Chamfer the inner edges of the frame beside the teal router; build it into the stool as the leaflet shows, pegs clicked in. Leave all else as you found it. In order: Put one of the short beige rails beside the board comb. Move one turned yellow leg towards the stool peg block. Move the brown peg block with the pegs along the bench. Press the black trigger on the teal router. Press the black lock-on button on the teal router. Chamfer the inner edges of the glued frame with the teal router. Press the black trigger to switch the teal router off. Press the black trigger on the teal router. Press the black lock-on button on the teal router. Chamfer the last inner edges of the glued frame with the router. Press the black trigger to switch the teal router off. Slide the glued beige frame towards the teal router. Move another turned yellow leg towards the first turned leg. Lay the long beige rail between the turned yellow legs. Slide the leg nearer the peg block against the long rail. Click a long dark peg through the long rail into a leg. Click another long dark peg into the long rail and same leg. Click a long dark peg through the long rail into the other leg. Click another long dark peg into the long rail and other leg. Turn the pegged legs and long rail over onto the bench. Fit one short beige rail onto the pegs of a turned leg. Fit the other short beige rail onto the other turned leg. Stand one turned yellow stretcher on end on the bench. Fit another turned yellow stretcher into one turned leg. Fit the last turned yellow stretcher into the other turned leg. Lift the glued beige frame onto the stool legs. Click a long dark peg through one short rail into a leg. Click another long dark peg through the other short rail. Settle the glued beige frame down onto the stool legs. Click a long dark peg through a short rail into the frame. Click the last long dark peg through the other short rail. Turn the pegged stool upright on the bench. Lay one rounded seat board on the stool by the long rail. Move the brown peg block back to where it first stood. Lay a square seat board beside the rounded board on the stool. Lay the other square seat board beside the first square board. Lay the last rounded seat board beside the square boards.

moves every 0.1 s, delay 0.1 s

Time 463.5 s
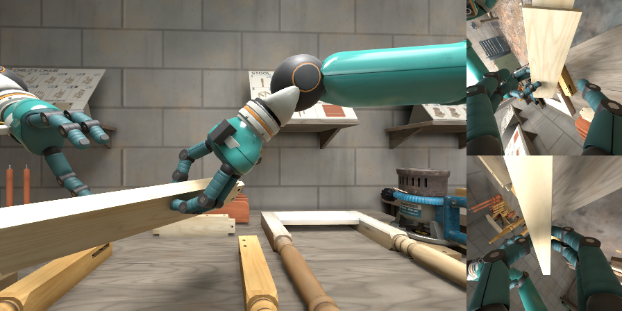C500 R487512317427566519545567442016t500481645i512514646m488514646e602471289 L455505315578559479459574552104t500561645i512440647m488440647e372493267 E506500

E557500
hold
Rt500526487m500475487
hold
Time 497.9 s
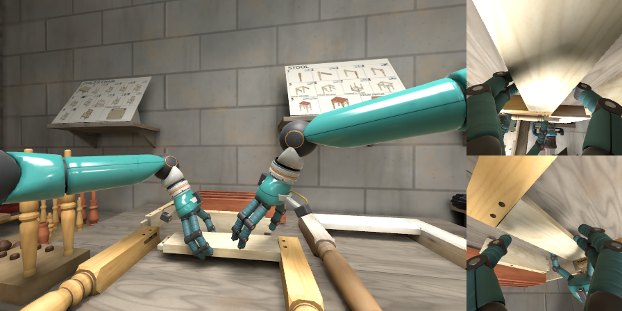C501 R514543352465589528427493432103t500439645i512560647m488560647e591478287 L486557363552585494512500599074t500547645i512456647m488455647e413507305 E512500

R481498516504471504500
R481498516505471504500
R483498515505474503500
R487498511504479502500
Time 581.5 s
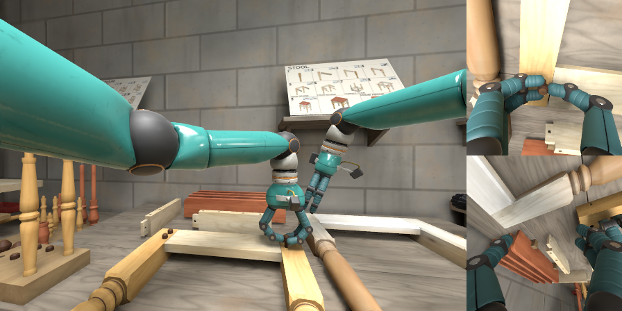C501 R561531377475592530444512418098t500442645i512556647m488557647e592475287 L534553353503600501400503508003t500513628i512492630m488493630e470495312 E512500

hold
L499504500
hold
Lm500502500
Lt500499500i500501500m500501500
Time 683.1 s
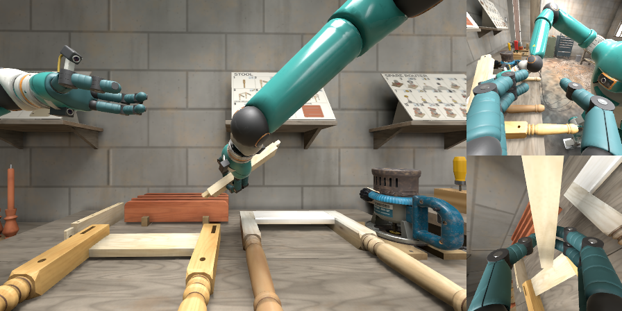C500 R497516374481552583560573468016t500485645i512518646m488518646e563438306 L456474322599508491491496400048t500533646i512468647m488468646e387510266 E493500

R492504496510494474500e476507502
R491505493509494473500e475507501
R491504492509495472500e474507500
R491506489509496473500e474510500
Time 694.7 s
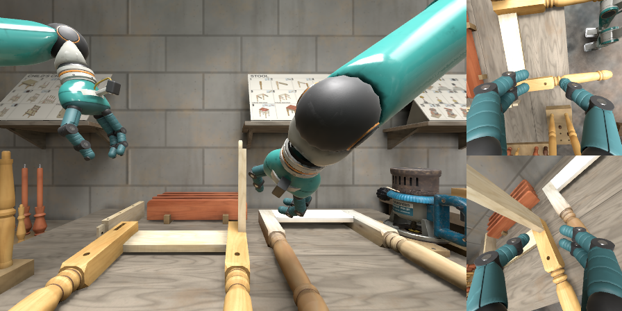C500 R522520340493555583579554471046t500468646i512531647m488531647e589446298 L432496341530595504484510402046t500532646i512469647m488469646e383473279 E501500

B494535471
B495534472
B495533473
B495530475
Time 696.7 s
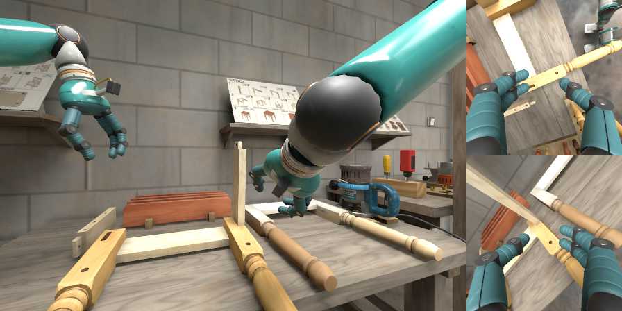C500 R522520340492555583579554471046t500468646i512531647m488531647e589446298 L432497341530595504484509402046t500532646i512469647m488469646e383473279 E501500

B494536471
B493535471
B494533472
B494531474
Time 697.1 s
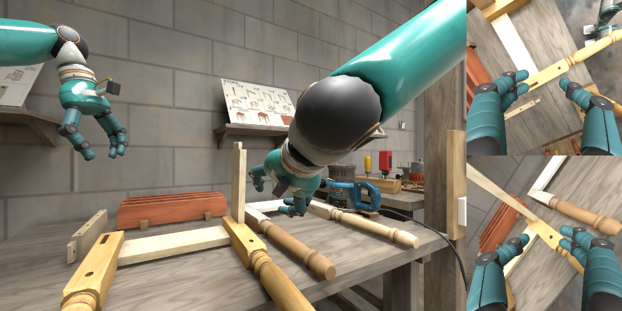C500 R522520340493555583579554471046t500468646i512531647m488531647e589446298 L432497341530595504484509402046t500532646i512469647m488469646e383473279 E501500

B495528477
B496525479
B496521483
B497517487
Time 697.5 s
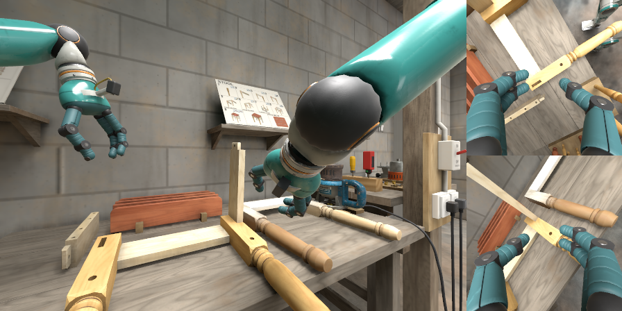C500 R522520340493555583579554471046t500468646i512531647m488531647e589446297 L432497341530595504484510402046t500532646i512469647m488469646e383473279 E501500

B498512491
B499506495
B499502497
B499504496
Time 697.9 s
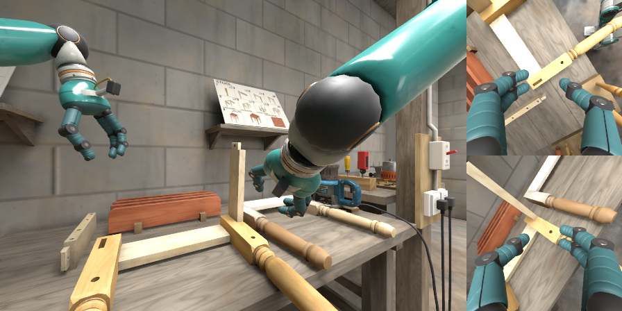C500 R522520340493555583579554471046t500468646i512531647m488531647e588446296 L432497341530595504484510402046t500532646i512469647m488469646e382473280 E501500

B498509493
B496515489
B495520485
B495524482
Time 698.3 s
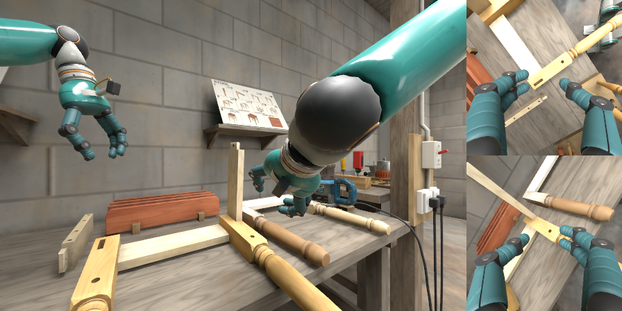C500 R522520340493555583579554471046t500468646i512531647m488531647e589446297 L432497341530595504484510402046t500532646i512469647m488469646e382473279 E501500

B494527479
B493530476
B493533474
B492535472
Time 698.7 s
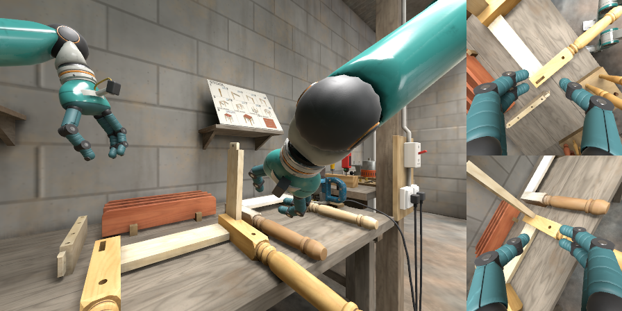C500 R522520340492555583579554471046t500468646i512531647m488531647e589446298 L432497341530595504484510402046t500532646i512469647m488469646e383473279 E501500

B492536472
B492536472
B492536472
B493534473
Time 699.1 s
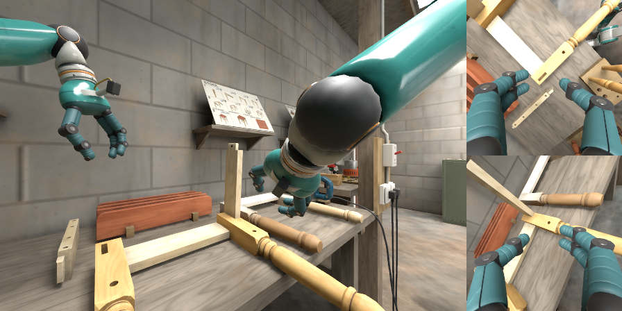C500 R522520340493555583579554471046t500468646i512531647m488531647e589446298 L432497341530595504484510402046t500532646i512469647m488469646e383473279 E501500

B493533474
B493530476
B494527479
B495523482
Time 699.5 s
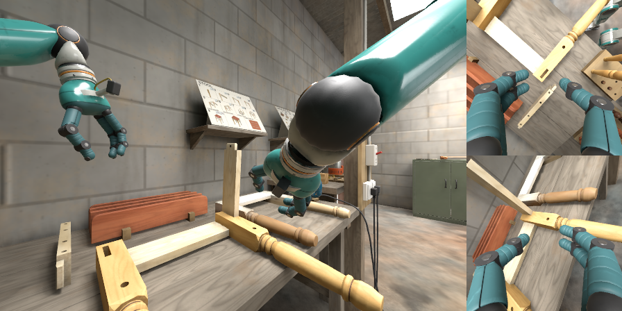C500 R522520340493555583579554471046t500468646i512531647m488531647e589446297 L432497341530595504484510402046t500532646i512469647m488469646e383473279 E501500

B496518485
B497514489
B498509493
B499504497
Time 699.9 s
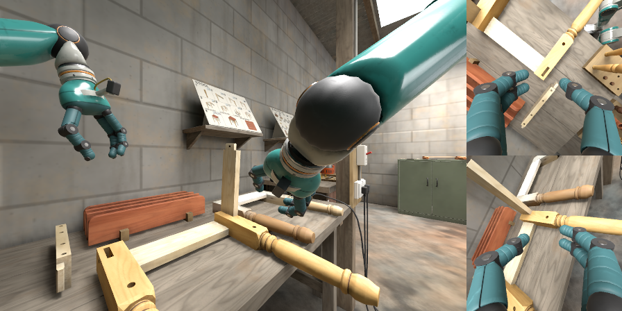C500 R522520340493555583579554471046t500468646i512531647m488531647e588446297 L432497341530595504484510402046t500532646i512469647m488469646e382473280 E501500

hold
hold
L494508507501503503500
L485518515503506506500
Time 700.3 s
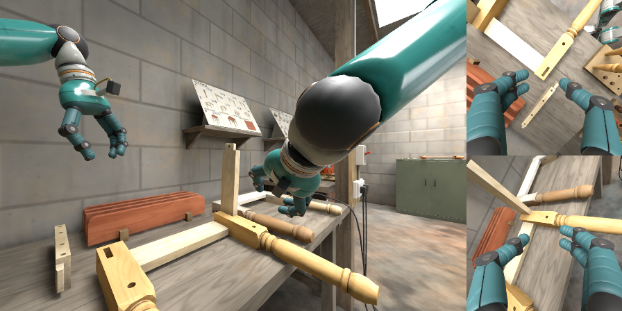C500 R522520340493555583579554471046t500468646i512531647m488531647e588446296 L431497342529596505483510402046t500532646i512469647m488469646e382473280 E501500

L479526521504508508500
L474531524504510510500
L471535523504512512500
L469534521503513513500
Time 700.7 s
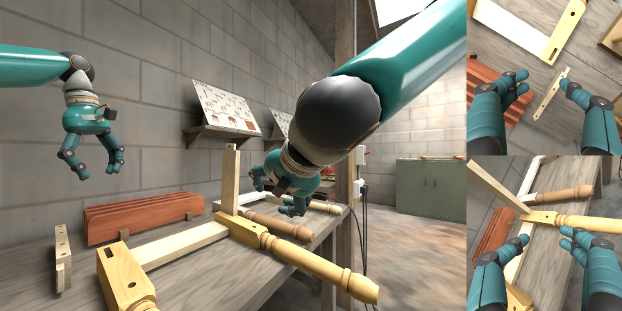C500 R522520340493555583579554471046t500468646i512531647m488531647e588446296 L421509351517598506468511406046t500532646i512469647m488469646e384476282 E501500

L467535518502514513500
L467535515501514513500
L467535511499515513500
L469535508498516511500
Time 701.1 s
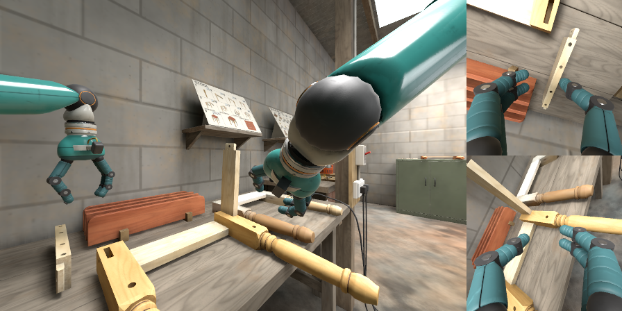C500 R522520340493555583579554471046t500468646i512531647m488531647e588446296 L406525358499600506447504415046t500532646i512469647m488469646e386480284 E501500

L473533504497515508500
L480528500498512505500
L489512500500508502500
L494498500501503500500
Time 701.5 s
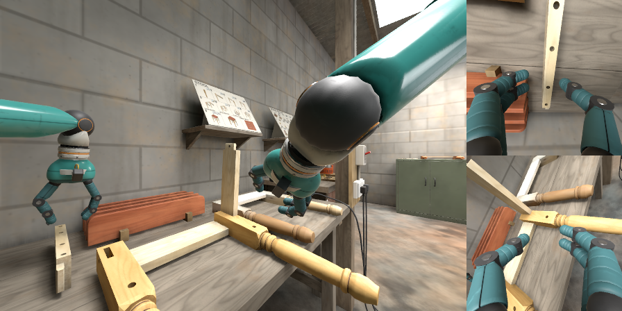C500 R522520340493555583579554471046t500468646i512531647m488531647e588446296 L395538360489599503431495428046t500532646i512469647m488469646e387484285 E501500

hold
L500499500501500500500
hold
hold
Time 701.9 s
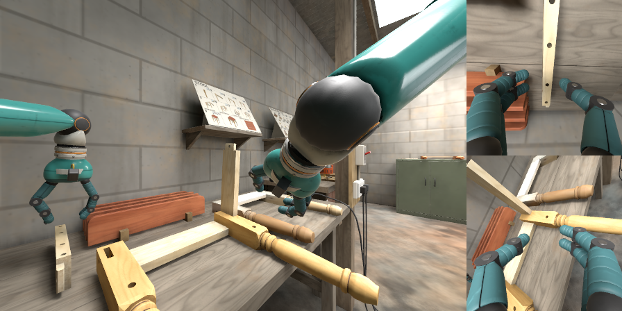C500 R522520340493555583579554471046t500468646i512531647m488531647e588446296 L394537360490599505429496429046t500532646i512469647m488469646e386483284 E501500

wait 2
E509501
E533502
E565503
E592504
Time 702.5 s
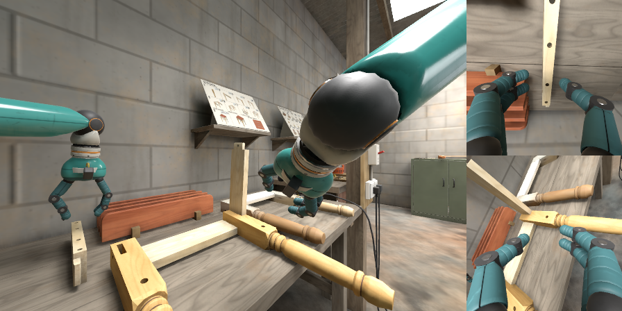C500 R531520338499555584576554465046t500468646i512531647m488531647e593446289 L405537368490599506424496435046t500532646i512469647m488469646e391483293 E505500

E604504
E596504
E568503
hold
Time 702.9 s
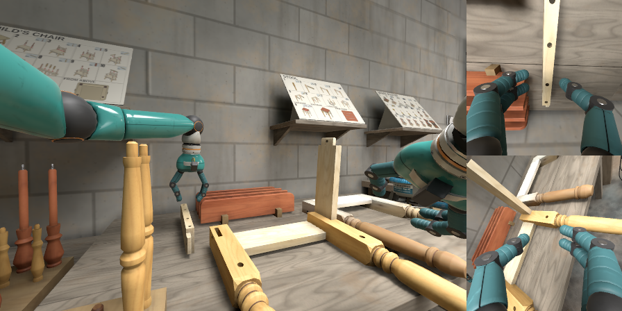C501 R574520316533555577555554437046t500468646i512531647m488531647e611446246 L472536395493599509404496472046t500532646i512469647m488469646e428483332 E529501

hold
hold
hold
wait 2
L500501500
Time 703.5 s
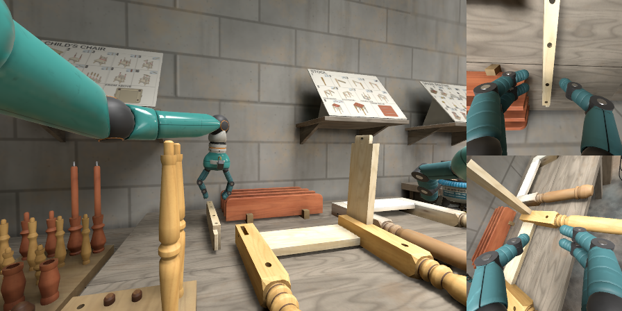C502 R582520310540555573550554432046t500468646i512531647m488531647e613446237 L486536397494599510402496480046t500532646i512469647m488469646e438483338 E534501

L497507501500499500500
L494515503
L493522504500498500500e498505499
L494524503
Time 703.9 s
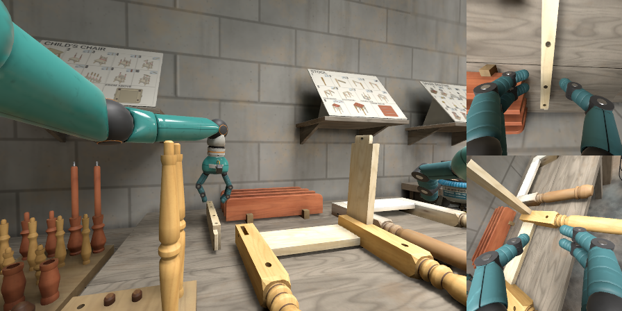C502 R582520310540555573550554432046t500468646i512531647m488531647e613446237 L485541398494599510402496479046t500532646i512469647m488469646e437484338 E534501

L496520502501499500500
L498517501
L499515500
L500514500
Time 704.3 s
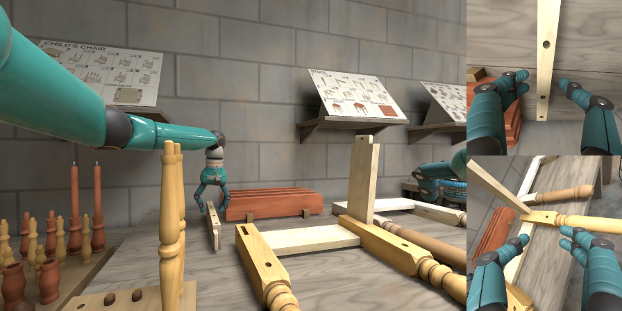C502 R582520310540555573550554432046t500468646i512531647m488531647e613446237 L483549398494599510403496477046t500532646i512469647m488469646e437487337 E534501

L500512500
L500509500
L500505500
hold
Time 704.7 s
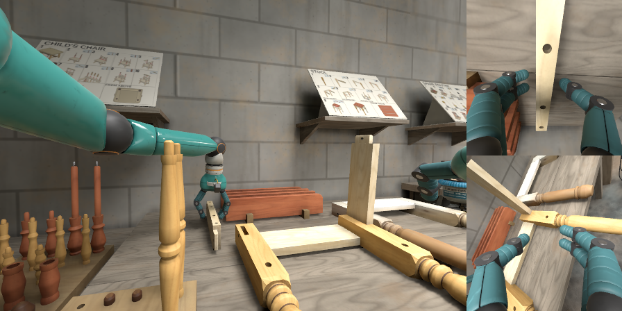C502 R582520310540555573550554432046t500468646i512531647m488531647e613446237 L483554398494599510403496477046t500532646i512469647m488469646e437490337 E534501

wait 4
L499499501
hold
hold
hold
Lt500495500i500505500m500505500
hold
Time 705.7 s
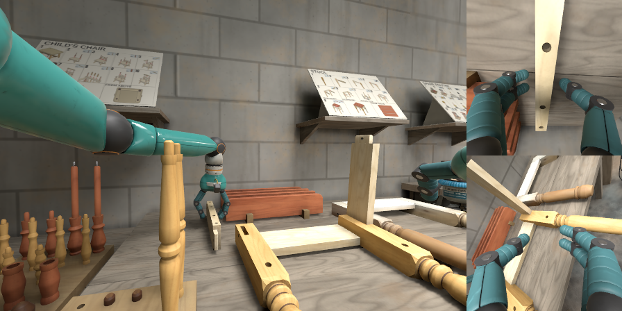C502 R582520310540555573550554432046t500468646i512531647m488531647e613446237 L483554399494599510403496477046t500532646i512469647m488469646e437490337 E534501

Lt500495500i500505500
Lt500494500i500505500m500505500
Lt500494500i500505500
Lt500495500i500505500m500504500
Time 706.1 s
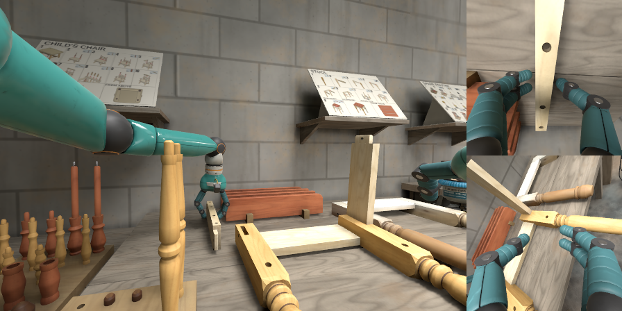C502 R582520310540555573550554432046t500468646i512531647m488531647e613446237 L483554399494599511403496477035t500526646i512474647m488474646e437490337 E534501

Lt500494500i500505500m500504500
Lt500495500i500505500m500504500
Lt500495500i500505500m500504500
Lt500495500i500505500m500504500
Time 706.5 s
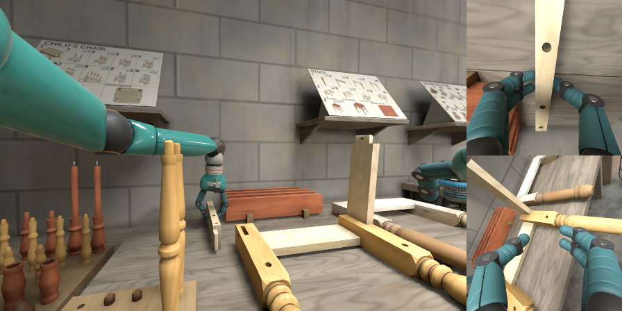C502 R582520310540555573550554432046t500468646i512531647m488531647e613446237 L483554399494599510403496477022t500519646i512480647m488479646e437490337 E534501

Lt500499500i500500499m500504501
Lt500498499i500502499m500501500
Lt500487494i500511496m500508497
Lt500476488i500519493m500517493
Lt500470483i500525489m500523489
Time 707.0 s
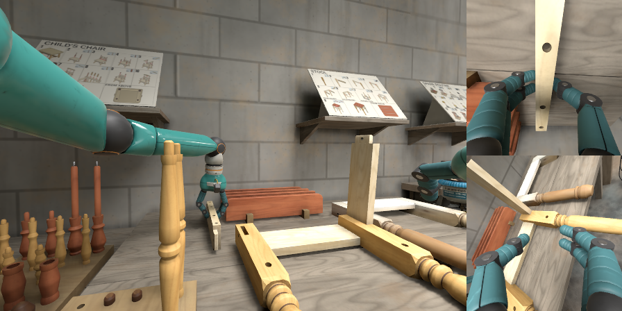C502 R582520310540555573550554432046t500468646i512531647m488531647e613446237 L483554399494599510403496477017t500516645i512482646m488482647e437490337 E534501

Lt500471484m500522490
hold
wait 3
L500494500
L500488499
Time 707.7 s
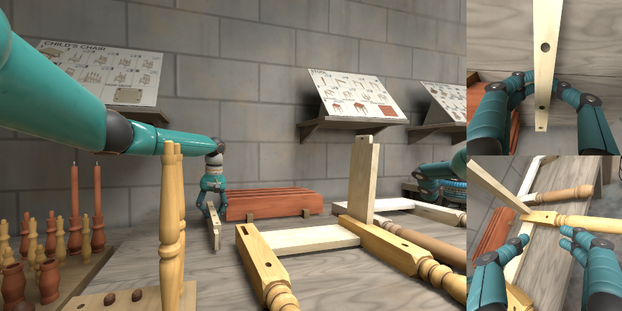C502 R582520310540555573550554432046t500468646i512531647m488531647e613446237 L483554398494599510403496477016t500515645i512482646m488482646e437490337 E534501

L500482500
L500479500
L500477500
L500478500
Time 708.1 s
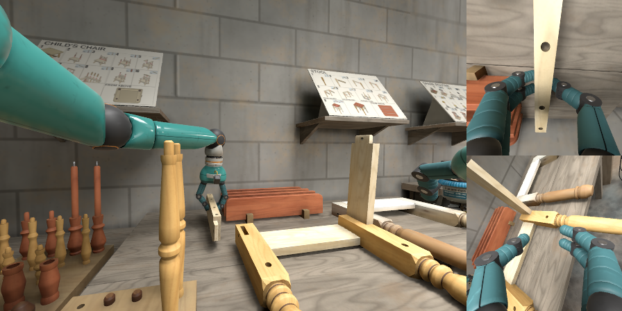C502 R582520310540555573550554432046t500468646i512531647m488531647e613446237 L483546398494599511403496477016t500515645i512482646m488482646e436487337 E534501

L500482500
L501486500
hold
L500498500
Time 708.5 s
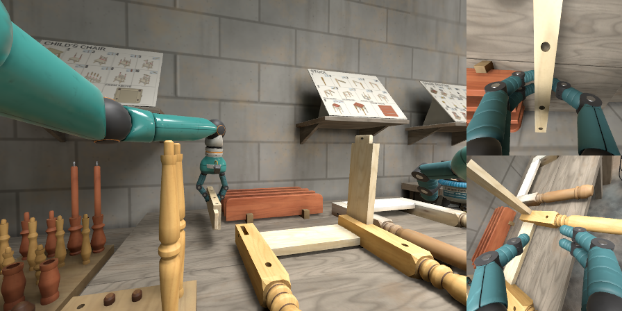C502 R582520310540555573550554432046t500468646i512531647m488531647e613446237 L483539398494599511403496477016t500515645i512482646m488482646e436484337 E534501

hold
hold
R497505499500503507500t500498500i500502500m500502500 L507493498500497498500
R495511498500506514500 L515487496500493496500
R494515497501508520500t500498500 L522481494500490495500
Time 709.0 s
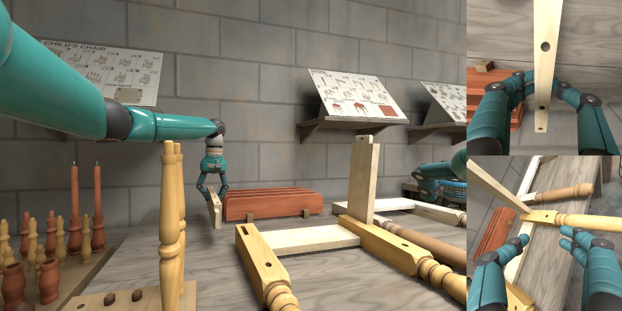C502 R581520310539557573546556432046t500468646i512532647m488531647e613446236 L484538398495599510403498475016t500515645i512482646m488482646e436483337 E534501

R492517497501509525500 L525478492500488494500t500473486m500523490
R492517497501510526500 L527477490500487493500
R492516497501511526500 L528478489500487493500
R494514497500512526500 L528478489499487493500e509493502
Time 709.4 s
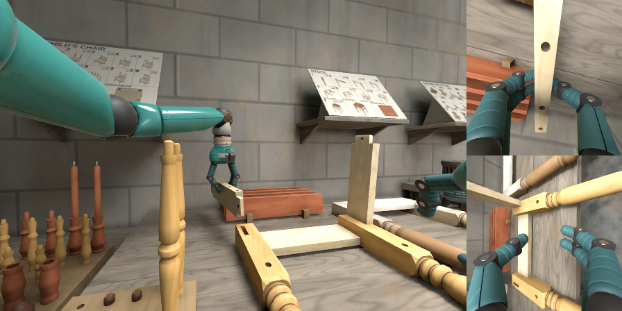C502 R577528309527567569514568428049t500466646i512533647m488532647e617453233 L495529395502599510409506459016t500515645i512482646m488482646e440481338 E534501

R496512496500512525500 L527479488498487493500e509492502
R496511496501512525500 L527479486497487494500
R497509496501513525500 L527479485497487494500
R499507496500513525500 L526480484496487494500
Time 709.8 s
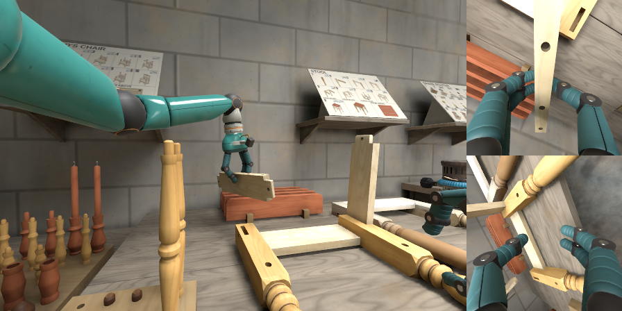C502 R575533307511575566473566430050t500466646i512533647m488532647e622460226 L507520389510599509420514441016t500515645i512482646m488482646e444479339 E534501

R500505496500513525500 L526480484496487494500
R501504495501514524500 L526482482495487494500
R502503495501514524500 L526482481495488495500
R502501495500514524500 L526483481495488496500
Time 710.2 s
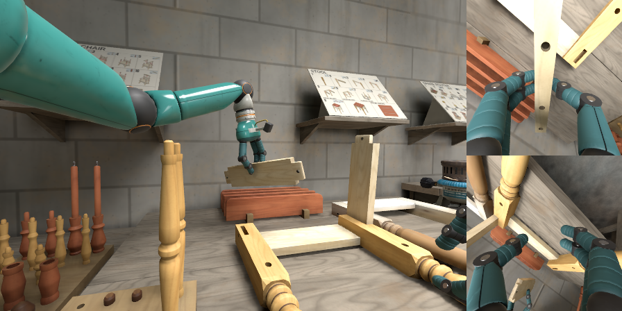C502 R575535305496576565437549440050t500466646i512533647m488532647e626465218 L519511382518598506436516425016t500515645i512482646m488482646e450477340 E534501

R503500495500514525500 L525483480494488496500
R504499494500514524500 L524483479493488496500
R504497494500514524500 L525483478493488496500
R504495494500514525500 L524484477493488497500
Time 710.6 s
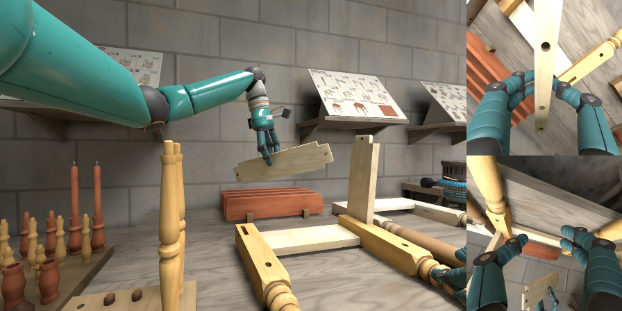C502 R576535303483572568412520456050t500466646i512533647m488532647e629469208 L531504373523597501452512413016t500515645i512482646m488482646e457476340 E534501

R504495494500514525500 L524486476492488497500
R504493495500513525500 L523485476492489498500
R505492494500513525500 L522486475492489499500e516492498
R505490494501513525500 L522487475492489499500e511488498
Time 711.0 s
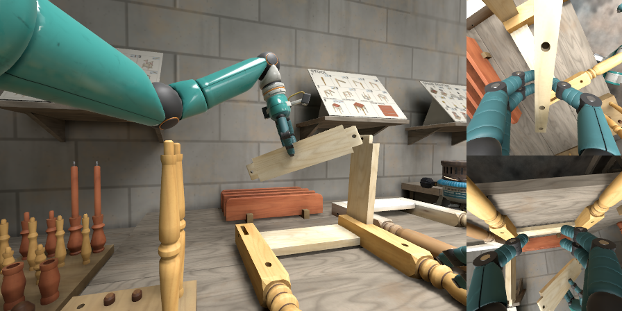C502 R577532301471563572404484476050t500466646i512533647m488532647e631472198 L542497362528596494469503405016t500515645i512482646m488482646e464475339 E534501

R505489494501512526500 L522487474491489500500e513489497
R505488493501511526500 L521487472491489500500e516492497
R506486493502511525500 L520488472491490501500e517495496
R506485492502511526500 L520489472491490501500e518495496
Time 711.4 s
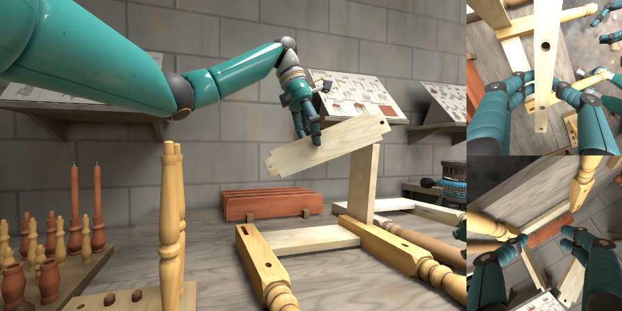C502 R580527298463549579415448493050t500466646i512533647m488532647e631473188 L551492350530595487486491401016t500515645i512482646m488482646e471471338 E534501

R507485492502510526500 L519489472491490502500
R507484492502509527500 L518488471491490503500e515490494
R508483491503509527500 L518489470491490503500e514488494
R509483489504509526500 L517490469492490503500e516492494
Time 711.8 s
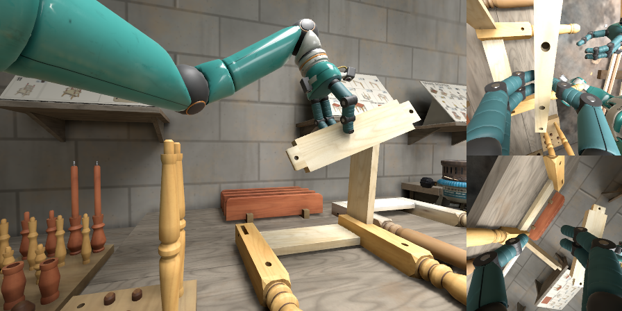C502 R583519295460531586443418502050t500466646i512533647m488533647e630476178 L560487337529593478501477403016t500515645i512482646m488482646e479468335 E534501

R510483488504508527500 L516493468491490505500e519497493
R511481488505507527500 L516491468491491505500e519494492
R511481487506507527500 L515491469492491505500
R511482485507506527500 L514491468492491506500m500524489
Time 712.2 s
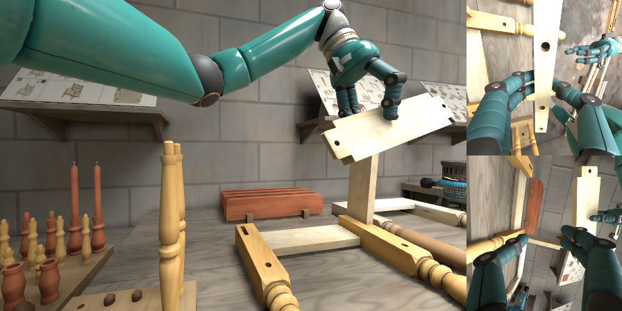C502 R588511289462509592481402501050t500466646i512533647m488533647e628477169 L567484323527592470518465408016t500515645i512482646m488482646e486465332 E534501

R512483483508505527500 L513493467492491507500
R512482483509505526500 L513493467492491507500
R512482482510505526500 L512494466492491507500
R512482480511504526500 L511494466493491508500
